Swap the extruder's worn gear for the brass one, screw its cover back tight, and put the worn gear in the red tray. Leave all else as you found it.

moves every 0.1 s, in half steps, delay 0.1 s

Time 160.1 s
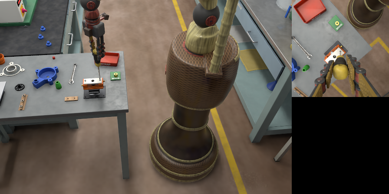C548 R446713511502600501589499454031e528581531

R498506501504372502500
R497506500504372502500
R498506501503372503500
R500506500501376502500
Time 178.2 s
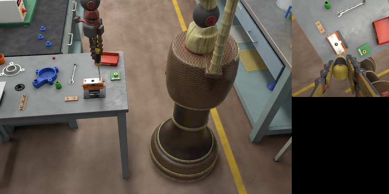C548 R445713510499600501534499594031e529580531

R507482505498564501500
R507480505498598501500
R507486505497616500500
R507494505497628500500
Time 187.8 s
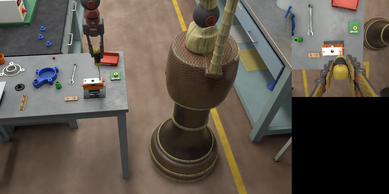C548 R446712511501600501597499525031e529581532

R500506500503370503500
R501506502501386502500
R503506500501410502500
R503506500501448502500
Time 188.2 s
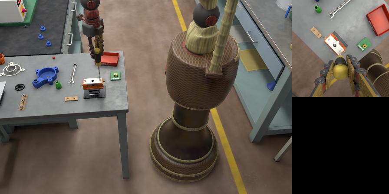C548 R445712510499600501548499588031e529581531

R504506502501478502500
hold
hold
R504494505498530501500
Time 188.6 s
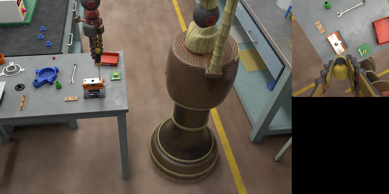C548 R445712510499600501534499594031e529580531

R504482505498564501500
R507480505498596501500
R508484504498616501500
R510494505497628500500
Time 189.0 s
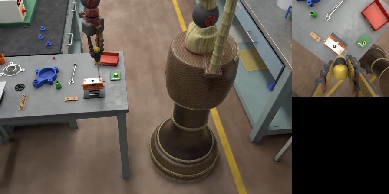C548 R445710511499600502574500568031e531580532

R507496505497630500500
R505498503496630498500
R507496502496630498500
R508496501497630500500
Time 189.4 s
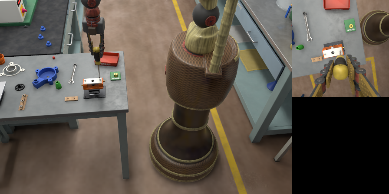C548 R446710511500600501599500485031e531579532

R507496499497630500500
R507496499497630500500
R504496499497630500500
R503496497497630500500
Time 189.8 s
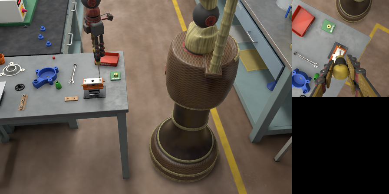C548 R447710510501600501550500413031e531579532

R503496497497630500500
R503496497497630500500
R503496497497630500500
R500496497496630501500
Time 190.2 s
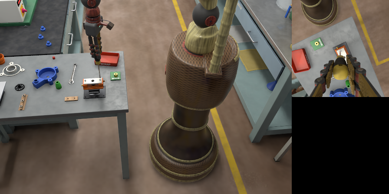C548 R447710510501600500463500407031e531579532

R500496497496630501500
R499496498497630500500
R498496501497628500500
R497498503497628500500
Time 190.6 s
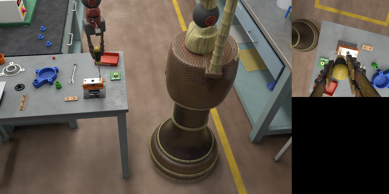C548 R446710509500600499404500471031e531579532

R497504503497628500500
R500512503497618500500
R500516503498592501500
R503512503501520502500
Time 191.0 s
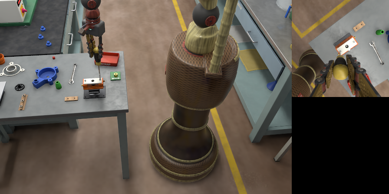C548 R445712509499600499414499551031e530580532

R506506500501448502500
R507506502503396500500
R507506502503376500500
R508506504503370500500
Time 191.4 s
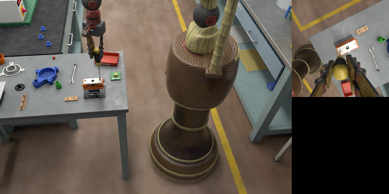C548 R446712509499600499402499517031e530580531

R508506504503368500500
R510506505503368500500
R508506506503368500500
R508506506503368500500
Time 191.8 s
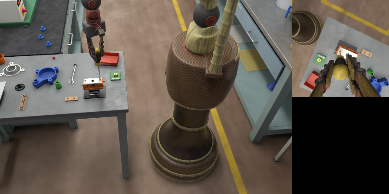C548 R447712509500600499424499435031e530580532

R506506508503368500500
R506506508503368500500
R504506507503368500500
R504506507504368502500
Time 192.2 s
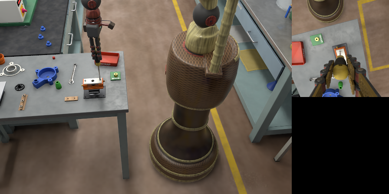C548 R447712510501600499503499400031e530580532

R501506507504368502500
R501506507504366502500
R500506506503368500500
R500506506504368502500
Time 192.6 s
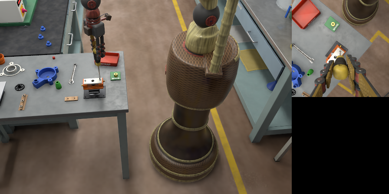C548 R447712511501600501581499441031e529580532

R498506504504368502500
R500506503504368502500
R498506501504368502500
R500506500504368502500
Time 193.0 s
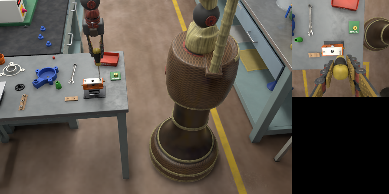C548 R446712511500600501597499525031e529581532

R500506500504370502500
R501506502501388502500
R503506500501410502500
R504506502501446502500
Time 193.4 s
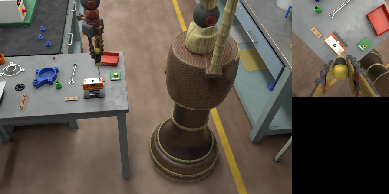C548 R445712510499600501549500587031e529581531

Re482496494
hold
hold
hold
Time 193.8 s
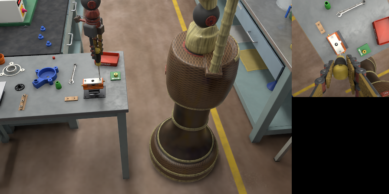C548 R445712510499600501534500594031e529580531

R504492502
R504476505500502500500
R500456513496518501500
R496444527489538499500
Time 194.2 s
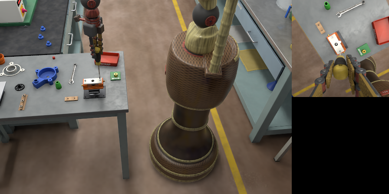C548 R445710510499600501536499593031e530579532

R492460543481566496500
R485484554477586491500
R481504558476596487500
R480508556476598484500
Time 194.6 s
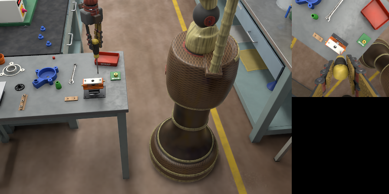C548 R442704519500599488575507565031e532577537

R483510554476598481500
R487508553475598477500
R489510552475596471500
R486512551477596467500
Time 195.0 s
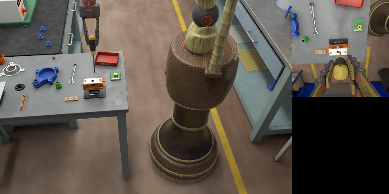C548 R438707529502596471600499502031e527580545

R482514550478594464500
R482514547476592460500
R483516545475590455500
R483516545477588451500
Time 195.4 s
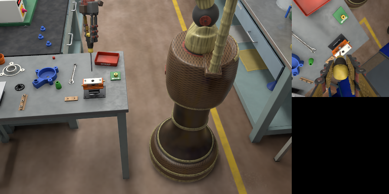C548 R434710538503590456577470444031e519584553

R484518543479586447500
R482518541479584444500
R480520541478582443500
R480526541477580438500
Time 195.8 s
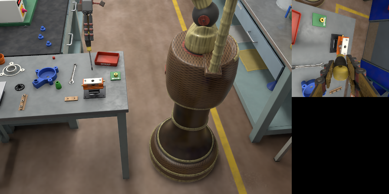C548 R430714546505581441517442421031e510592563

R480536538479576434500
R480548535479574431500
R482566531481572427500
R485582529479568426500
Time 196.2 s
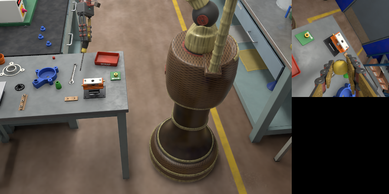C548 R425723554506569428449440438031e500604573

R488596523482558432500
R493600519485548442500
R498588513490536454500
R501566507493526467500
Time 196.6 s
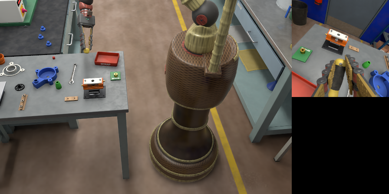C548 R423742559507558419410469470011e489624583

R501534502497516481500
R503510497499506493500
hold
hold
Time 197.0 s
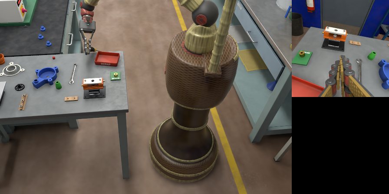C548 R423749559506555416404480479000e486633587

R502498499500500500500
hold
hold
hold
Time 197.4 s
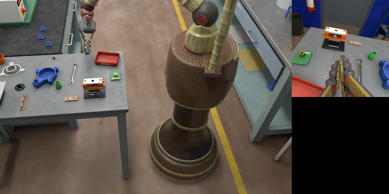C548 R423749559507554416404480479000e486634587

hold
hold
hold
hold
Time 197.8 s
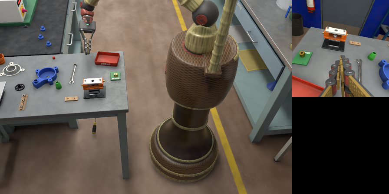C548 R423749559506554416404480479000e486633587

R502492521510502499540
R503488547519504497540
R503480578530506495540
R505484595536506493540
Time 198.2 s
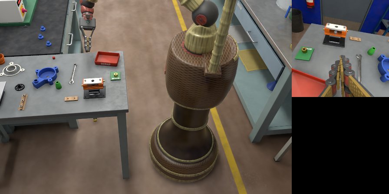C548 R422748565506561421404482479000e487631587

R501480609542508494540
R502482611545508494540
R503480612546510495540
R505480611544510497540
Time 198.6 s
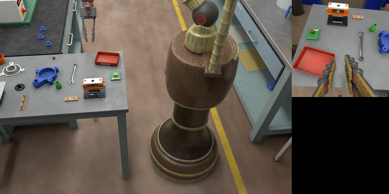C548 R422745587505580440402492481027e492623589

R503482610544510497540
R501482604541510496540
R501486585537508497540
R503488566528506500540
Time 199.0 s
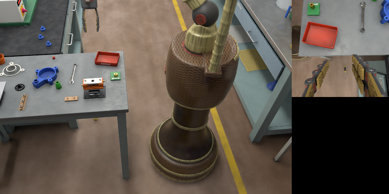C548 R422742609503593465401498486063e496616590

R503492534517504499532
R503494513507502499500
hold
hold
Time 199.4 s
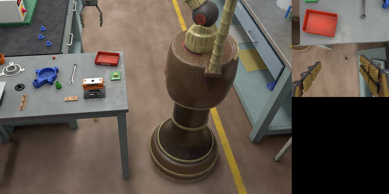C548 R422741616503597474401500488099e498614590

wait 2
R502496496
R502496493
hold
R503496495
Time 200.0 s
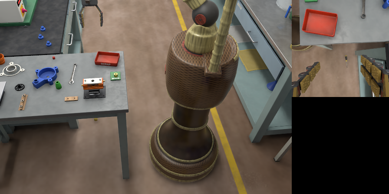C548 R422742615503597474401500488100e498614590

hold
hold
R521500490501476507460
R543502482503450516500
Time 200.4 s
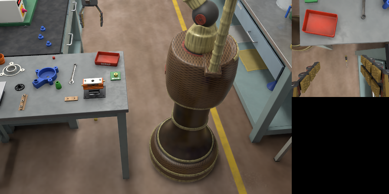C548 R422741615503597474401500488100e498614589

R569504470504424523500
R584502466505406530500
R594506463506392532500
R595508464509388532500
